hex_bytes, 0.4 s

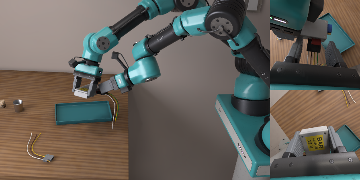R -154 783 1262, -20 85 -49, -91 2 41, 55. L -69 783 1304, -82 54 18, 39 30 87, 54. Camera 984, 3 52 85, 100 -6 0

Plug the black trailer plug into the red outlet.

7948B28197D97ED82A8406EB80E40375167C8046CF
